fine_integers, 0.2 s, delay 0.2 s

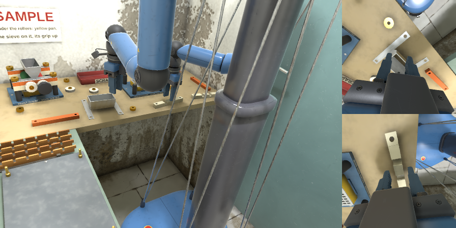R 338 -45 45, 0 0 -100, -99 -12 0, 40. L 370 208 103, 0 0 -100, -57 82 0, 34. Base. Camera -526 539 572, 70 -49 -51, -51 -85 12
33848,-4522,4531,23523,-20779,-49,4038,37017,20802,10309,9398,-29971,-8,3358,0,0,0

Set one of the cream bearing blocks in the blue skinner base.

33893,-4509,1757,23515,-20777,-55,4037,37027,20801,10305,9397,-29970,-9,3358,14,-12,-1
